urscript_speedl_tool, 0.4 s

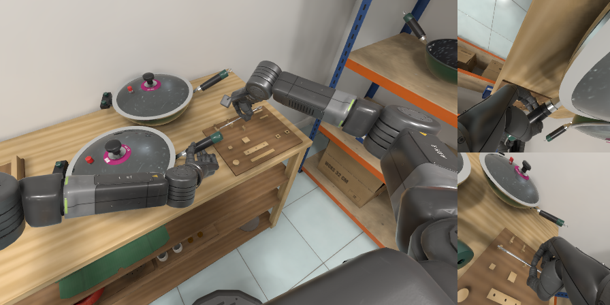R 47 507 580, 12 99 4, -48 2 88, 0, tips 18 37 106, 19 52 108, 6 44 68, -10 41 61, -22 41 55. L -97 528 452, -13 2 99, -46 -89 -4, 24, tips 15 -27 124, 24 -66 125, 7 -65 125, -10 -43 55, -22 -42 51. Base. Head -22 50. Camera 633, 0 77 64, 100 0 0

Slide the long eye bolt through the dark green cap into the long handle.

speedl(in_tool([-0.016, -0.096, -0.094, 0.07, -0.33, 0.25]), a=5) # right
rq_move(255) # right
set_thumb([0.000, 0.000, 0.000]) # right
set_index([0.000, 0.000, 0.000]) # right
set_middle([0.000, 0.000, 0.000]) # right
set_ring([0.000, 0.000, 0.000]) # right
set_little([0.000, 0.000, 0.000]) # right
speedl(in_tool([0.000, 0.000, 0.000, 0.00, 0.00, 0.00]), a=5) # left
rq_move(231) # left
set_thumb([0.000, 0.000, 0.000]) # left
set_index([0.000, 0.000, 0.000]) # left
set_middle([0.000, 0.000, 0.000]) # left
set_ring([0.000, 0.000, 0.000]) # left
set_little([0.000, 0.000, 0.000]) # left
set_base([0.000, 0.000, 0.000])
set_head([0.00, 0.00])
